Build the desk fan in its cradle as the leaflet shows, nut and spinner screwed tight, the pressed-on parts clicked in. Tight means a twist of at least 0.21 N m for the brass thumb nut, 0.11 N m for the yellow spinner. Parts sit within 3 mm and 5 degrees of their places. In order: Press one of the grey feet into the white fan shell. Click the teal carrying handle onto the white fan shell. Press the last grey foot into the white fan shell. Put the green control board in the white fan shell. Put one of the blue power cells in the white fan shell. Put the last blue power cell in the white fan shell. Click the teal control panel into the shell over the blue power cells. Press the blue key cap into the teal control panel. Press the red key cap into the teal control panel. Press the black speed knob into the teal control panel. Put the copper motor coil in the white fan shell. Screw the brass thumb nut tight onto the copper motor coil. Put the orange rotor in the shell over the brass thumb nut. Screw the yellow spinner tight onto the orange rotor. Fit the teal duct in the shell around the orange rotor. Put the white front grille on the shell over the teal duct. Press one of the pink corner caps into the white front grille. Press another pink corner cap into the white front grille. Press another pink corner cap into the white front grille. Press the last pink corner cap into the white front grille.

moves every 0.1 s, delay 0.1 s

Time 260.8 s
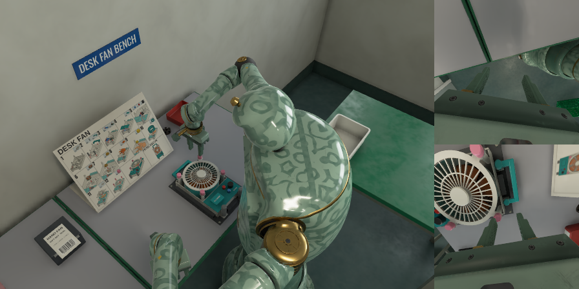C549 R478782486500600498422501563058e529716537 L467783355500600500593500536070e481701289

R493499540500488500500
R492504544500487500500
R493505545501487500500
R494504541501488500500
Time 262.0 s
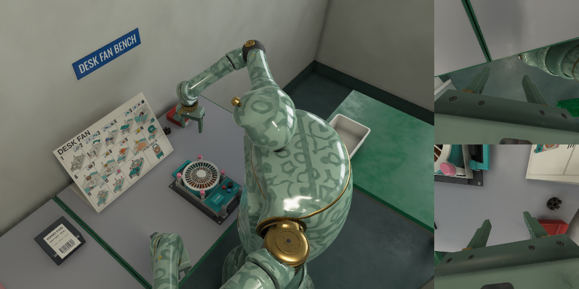C549 R472782515500600499407501536070e535700539 L467783355500600500593500536070e481701289

hold
hold
hold
hold
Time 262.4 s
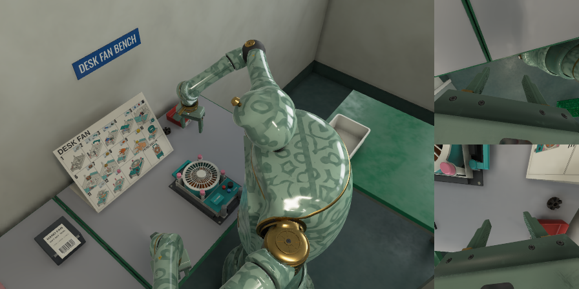C549 R472782515501600499407501536070e535700539 L467783355500600500593500536070e481701289

hold
hold
hold
hold
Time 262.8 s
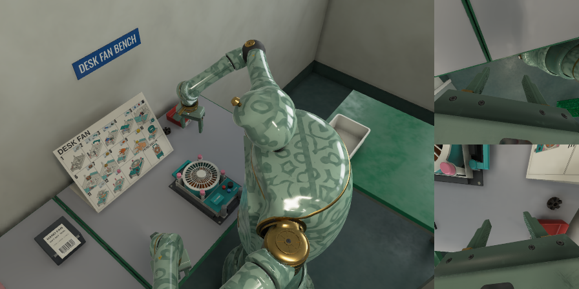C549 R472782515501600499407501536070e535700539 L467783355500600500593500536070e481701289

done
